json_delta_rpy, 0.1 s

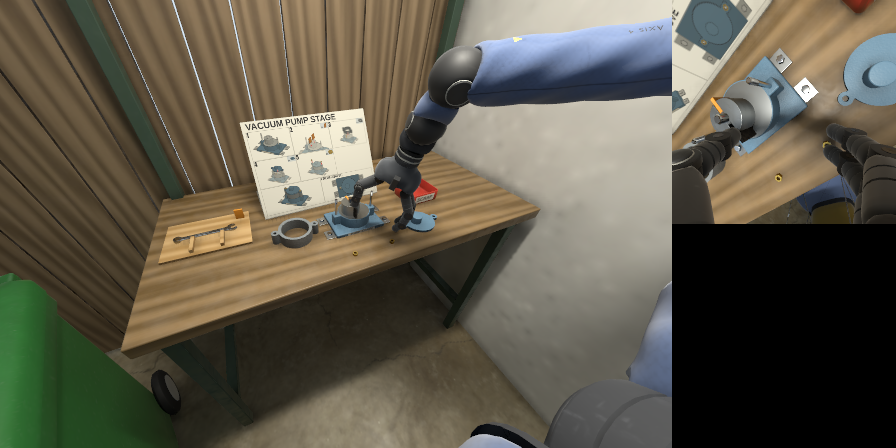R 638 -258 77, 22 20 -95, -54 -79 -29, 111, tips 0 -68 177, 15 65 178, -15 65 178. Base. Head -13 39. Camera 138 -25 474, 76 -17 -63, -22 -98 0

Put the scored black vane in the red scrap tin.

{"arm": {"position": {"x": -0.5, "y": 0.1, "z": 3.6}, "grip": 0.72}}
